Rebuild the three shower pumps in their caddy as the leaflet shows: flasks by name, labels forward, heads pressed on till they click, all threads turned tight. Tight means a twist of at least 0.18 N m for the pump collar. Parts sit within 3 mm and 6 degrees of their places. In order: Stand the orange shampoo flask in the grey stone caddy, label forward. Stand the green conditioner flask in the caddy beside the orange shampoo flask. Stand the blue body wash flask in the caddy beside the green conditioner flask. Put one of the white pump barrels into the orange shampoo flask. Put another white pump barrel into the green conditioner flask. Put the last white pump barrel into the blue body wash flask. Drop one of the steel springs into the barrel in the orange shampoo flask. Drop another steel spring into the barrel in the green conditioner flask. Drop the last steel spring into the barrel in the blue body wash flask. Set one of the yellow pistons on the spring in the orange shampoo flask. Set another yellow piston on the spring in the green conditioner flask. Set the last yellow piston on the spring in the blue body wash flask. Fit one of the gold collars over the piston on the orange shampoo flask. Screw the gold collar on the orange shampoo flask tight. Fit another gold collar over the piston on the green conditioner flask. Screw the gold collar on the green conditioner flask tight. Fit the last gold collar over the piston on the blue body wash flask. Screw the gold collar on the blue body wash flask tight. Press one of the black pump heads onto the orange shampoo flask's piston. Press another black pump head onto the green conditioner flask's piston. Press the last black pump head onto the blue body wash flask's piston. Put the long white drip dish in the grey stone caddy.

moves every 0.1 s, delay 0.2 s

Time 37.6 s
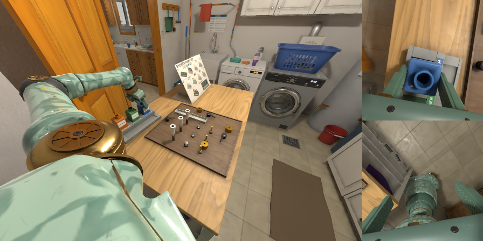C540 R589560255501600500557500418110e604509184 L442602410520594528582500443052e404539327 E555539

L499500500500500500512
hold
hold
hold
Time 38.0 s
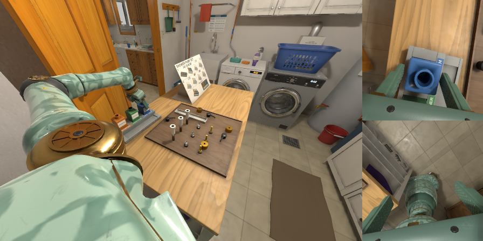C540 R589560255501600500557500418110e604509184 L442602410520594528582500443064e404539327 E555539

L500492499
L500479499
L501466499
L502459499
L507460493498502501500e500496499
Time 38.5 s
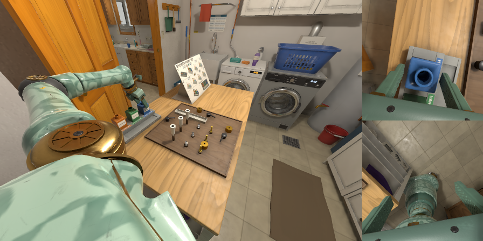C540 R589560255501600500557500418110e604509184 L442599410520594528582500443064e404539327 E555539

L515466484497504502500e500498500
L525473474496506503481
L532481465495508504500
L537489460494509505500
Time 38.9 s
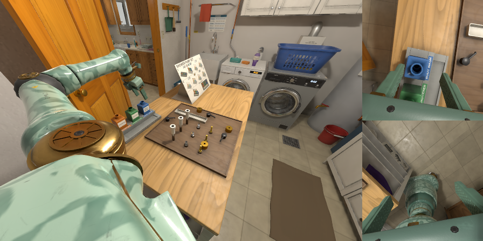C540 R589560255501600500557500418110e604509184 L445583406519595526581500441064e404537326 E555539

L539494458494510505500
L539498457493510505500e506497506
L539501457493510505500e509500510
L539503457494510506500e513501514
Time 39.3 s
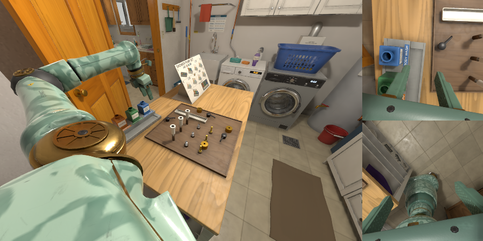C540 R589560255501600500557500418110e604509184 L459578391515597518573501432045e404534327 E555539

L539505457494510506500e515502516
L539509457494510506500
L539513459495510505500
L535518463495509505500
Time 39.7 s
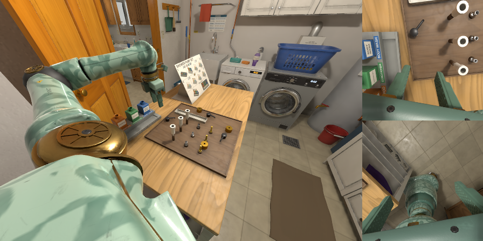C540 R589560255501600500557500418110e604509184 L474578374508599508563501422045e409534331 E555539

L528524468496507504500
L520525477497505503500
L511521488
L504514495499501500500
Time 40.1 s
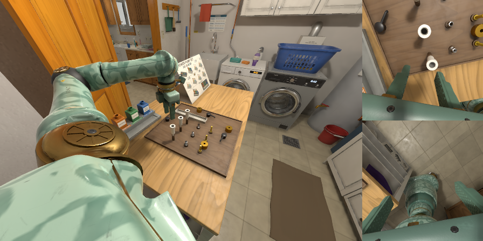C540 R589560255501600500557500418110e603509184 L488585358501600501553501415045e417537339 E555539

L500506498
L499501499500501500500
hold
hold
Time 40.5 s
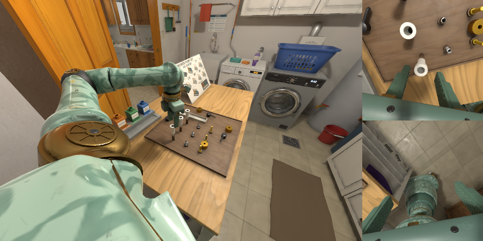C540 R589560255501600500557500418110e604509184 L491592355500600500551500414045e420539341 E555539

L498504500
L497510501
L497514501
L499515500
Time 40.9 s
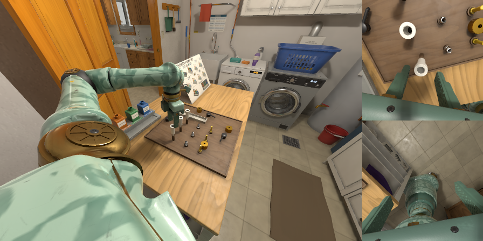C540 R589560255501600500557500418110e604509184 L491592355500600500550500413045e420539341 E555539

L500510499
L500503499
hold
L499499500500500500480
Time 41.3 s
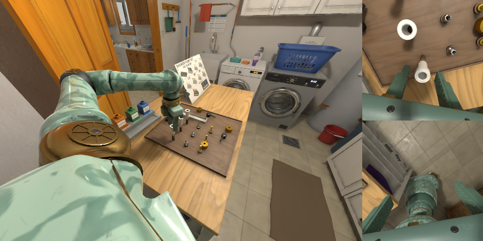C540 R589560255501600500557500418110e604509184 L490598355500600500550500413045e419539341 E555539

hold
hold
L500500500500500500497
hold
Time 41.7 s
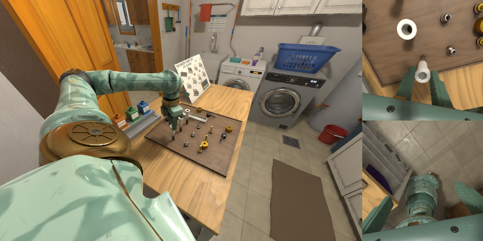C540 R589560255501600500557500418110e604509184 L490598355500600500550500413025e419539341 E555539

hold
L500500499500500500496
L500500499500500500509
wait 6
L500487500500500500507
L499473500
L498462501
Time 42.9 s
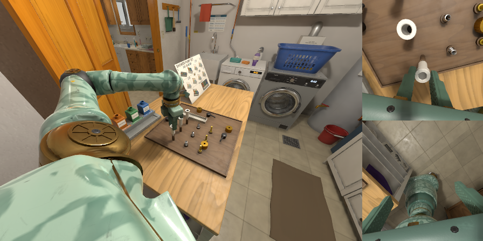C540 R589560255501600500557500418110e604509184 L490598355500600500550500413025e419539341 E555539

L495458502
L485459508500499500500
L473463514e486492489
L462469518e481492484
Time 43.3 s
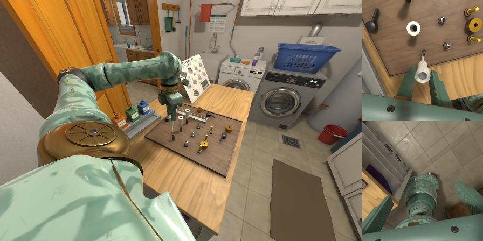C540 R589560255501600500557500418110e604509184 L489582356500600500550500413025e419538340 E555539

L456474519
L452479518
L450482517
L449484516
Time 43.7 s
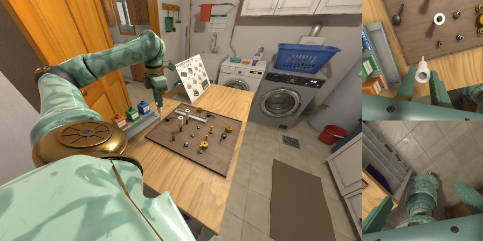C540 R589560255501600500557500418110e604509184 L473570364501600500550500414025e411534334 E555539

L448486514500500501500
L447488512
L446490510e485488475
L446492508
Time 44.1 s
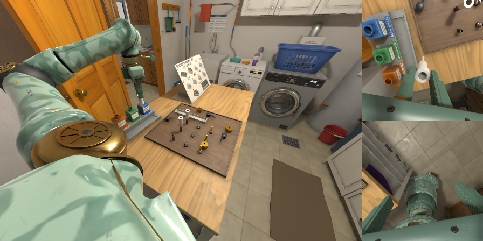C540 R589560255501600500557500418110e604509184 L452563370500600500550500414025e403530324 E555539

L446495506
L448502504e489499480
L453509502e491503484
L467514501499500501500e493509490
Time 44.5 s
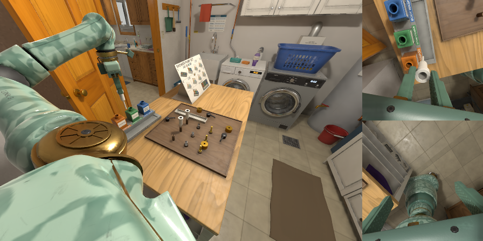C540 R589560255501600500557500418110e604509184 L430561374501600500550500414025e397527314 E555539

L481516500
L492514500
L497509500
L500503500
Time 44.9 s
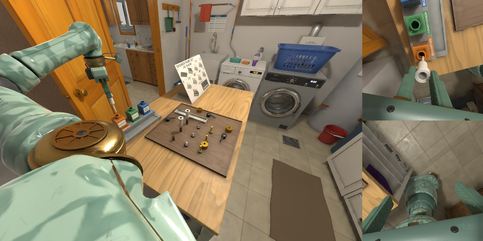C540 R589560255501600500557500418110e604509184 L418567375500600499550499414025e394530309 E555539

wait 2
L500500499
hold
L499503500
L499507500
